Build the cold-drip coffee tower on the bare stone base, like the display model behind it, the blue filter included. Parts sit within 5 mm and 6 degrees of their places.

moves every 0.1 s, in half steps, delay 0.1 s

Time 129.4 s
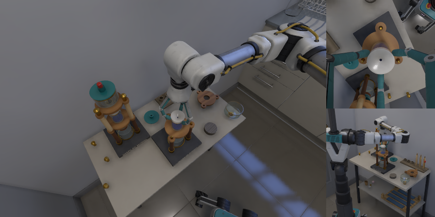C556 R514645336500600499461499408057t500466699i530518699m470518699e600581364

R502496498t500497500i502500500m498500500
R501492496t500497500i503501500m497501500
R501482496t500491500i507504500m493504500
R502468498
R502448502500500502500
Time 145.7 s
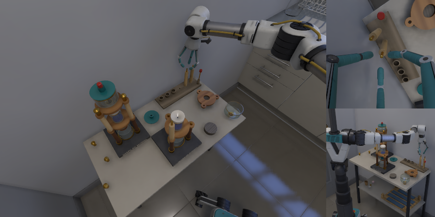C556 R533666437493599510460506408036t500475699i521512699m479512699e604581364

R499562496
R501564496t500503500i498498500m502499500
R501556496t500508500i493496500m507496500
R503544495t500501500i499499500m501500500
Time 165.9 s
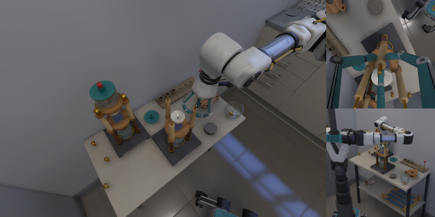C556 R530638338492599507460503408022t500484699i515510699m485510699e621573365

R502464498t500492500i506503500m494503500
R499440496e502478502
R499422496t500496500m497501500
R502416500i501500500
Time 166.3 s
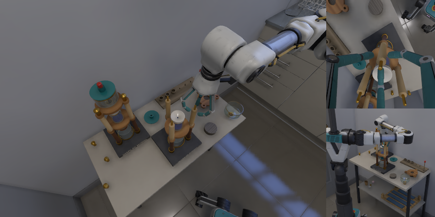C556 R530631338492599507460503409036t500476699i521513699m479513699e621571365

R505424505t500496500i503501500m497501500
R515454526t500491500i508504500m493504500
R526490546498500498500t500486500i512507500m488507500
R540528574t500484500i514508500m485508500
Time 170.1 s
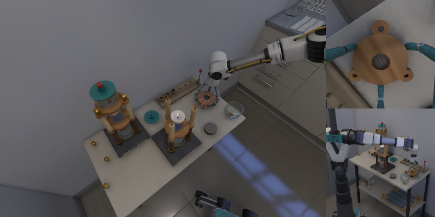C556 R564705405500600500461500408112t500438700i554531699m445532700e631582363

Rt500507500i491495500m509495500
Rt500515500i481489500m518489500
Rt500522498i474485498m525485498
Rm525485498
R501494496t500519499
R501482496i475484498
R502466498
R500434498
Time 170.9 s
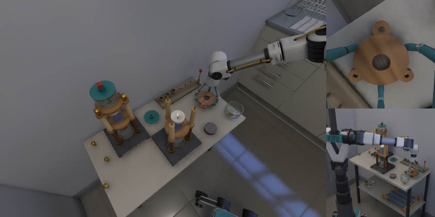C556 R564704405500600500461500408109t500441699i552531699m447532700e632581363

R500404498
R499376496
R501358496
R499350492
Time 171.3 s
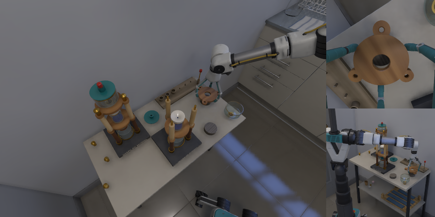C556 R564690405500600500461500408109t500441699i552531699m447532700e638576362

R494350487
R484352476
R473358462
R458368445
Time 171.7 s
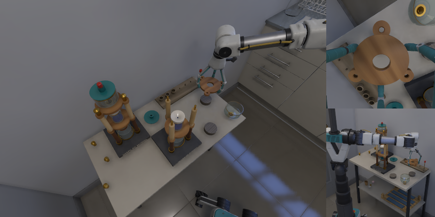C556 R563667403500600500461500408109t500441699i552531699m447532700e643571361

R447380430
R434396416
R427408407
R423418400
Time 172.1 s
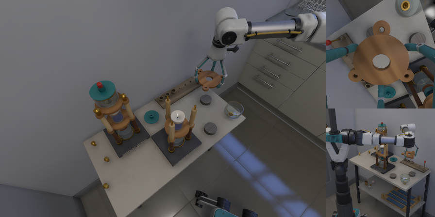C556 R554649393500600500461500408109t500441699i552531699m447532700e640571362

R421422396m526486498e446500514
R422426394e438498515
R422426392e433494514
R426428389
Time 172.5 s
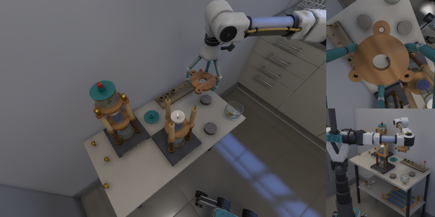C556 R542637378500600500461500408109t500441699i553531699m447532700e631571364

R428426389
R428426389
R429426387
R429426387
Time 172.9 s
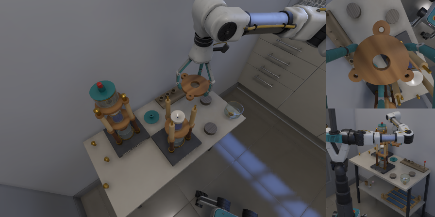C556 R530626361500600500461500408109t500441699i553531699m447532700e618569365

R433428388
R436438393e410478496
R444456404
R456492423
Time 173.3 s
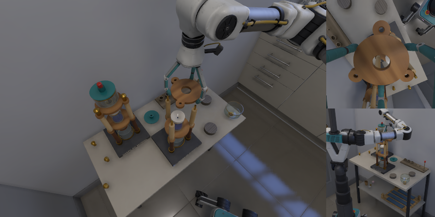C556 R519616344500600500461500408109t500441699i553531699m447532700e603567365

R470526444
R484546466
R493546483
R499532494i475485498m525484498
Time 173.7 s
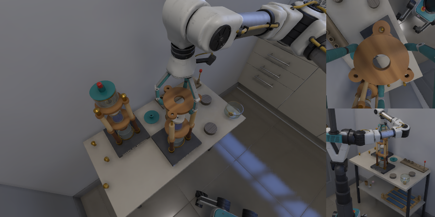C556 R513620336500600500461500408109t500441699i553531699m447532700e598568364

hold
hold
hold
hold
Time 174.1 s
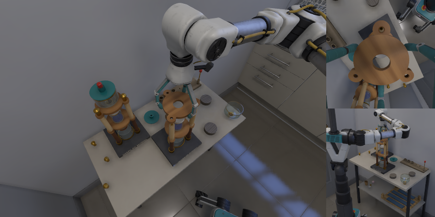C556 R513623336500600500461500408109t500441699i553531699m447532700e598569364

hold
R504500497
R504506497
R506510497498502502500
R506512497
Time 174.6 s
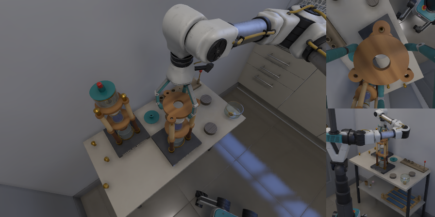C556 R514624336500600500461500408109t500441699i553531699m447532700e599569364

R504512497
R502512498
R502512498
R502512498
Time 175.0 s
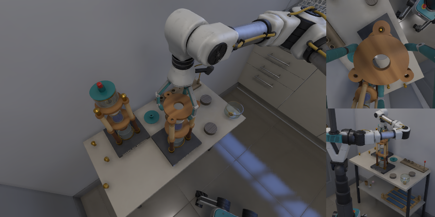C556 R514626336499600499460499408109t500441699i553531699m447532700e600570364

R502512498
R502512498
R502512498
R502512498
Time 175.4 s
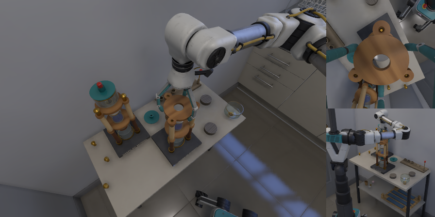C556 R514629336499600499460499408109t500441699i553531699m447532700e601571364

R501512496
R501512496i475484498m525486498
R501514496
R502512498
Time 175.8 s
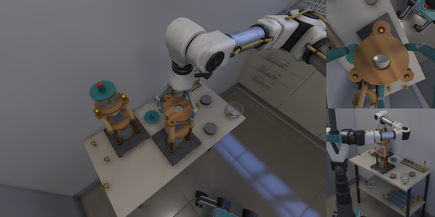C556 R514631336499600499460499408109t500441699i553531699m447532699e601572365

R502512498
R502510498
hold
hold
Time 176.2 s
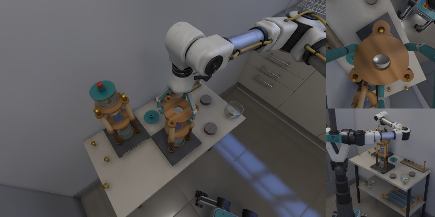C556 R514633336499600499460499408109t500441699i553531699m447532699e601573365

Rt500516500i478486499m523487499
Rt500507500i490494500m510494500
R501498496t500499500i501500500m499500500
Rt500499500i501501500m499501500
Rt500499500i501501500m499501500
R502494498t500498500i501501500m499501500
R502484498t500496500i503502500m497502500
R502470498t500489500i508504500m492504500
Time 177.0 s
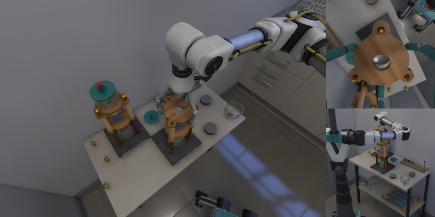C556 R514633336499600499460499408116t500437699i555533699m444534699e601573365

R500446498m492503500
R499428496m495501500
R499428496
R501440496
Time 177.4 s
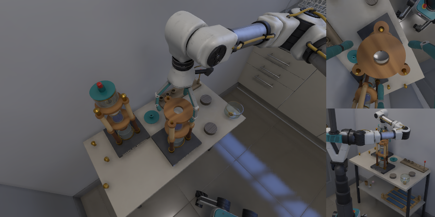C556 R514624336499600499460499408132t500428699i562537699m437536700e600570364

R503462495
R502478498
hold
hold
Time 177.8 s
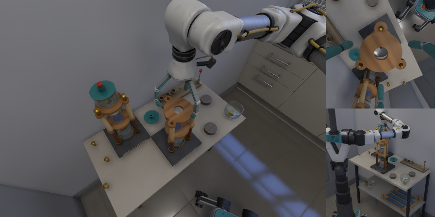C556 R514619336499600499460499408132t500428699i562537699m437536700e599569364

hold
hold
B503505501
B508513503
B515523505
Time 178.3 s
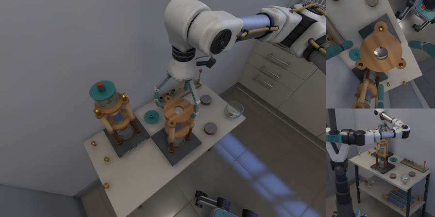C556 R513619336499600499461498408132t500428699i562537699m437536700e596569363

B520532508
B525541510
B530548512
B534553513
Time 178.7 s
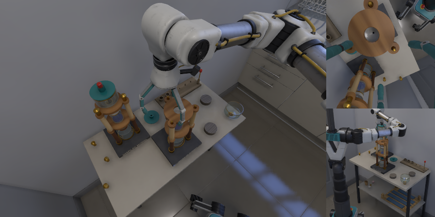C556 R497620324499600499463498407132t500428699i562537699m437536700e576569352

B536556514
B537558514
B538559514
B537559514
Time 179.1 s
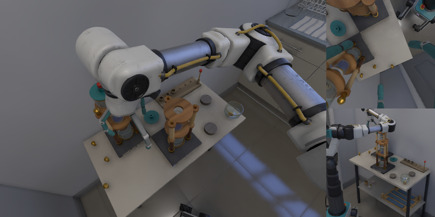C556 R470619303499600499467499406132t500428699i562537699m437536700e548569335

B535557514
B533552514
B530547512
B525540510
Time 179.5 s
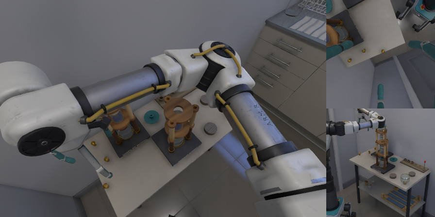C556 R444619282499600499470499404132t500428699i562537699m437536700e524569318

B520532508
B515523506
B509513503
hold
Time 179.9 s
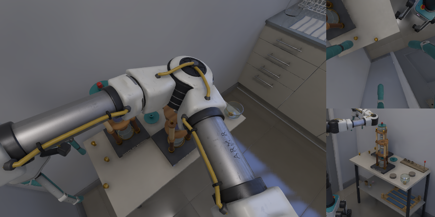C556 R431619271499600499472499404132t500428699i562537699m437536700e513569310

hold
hold
hold
hold
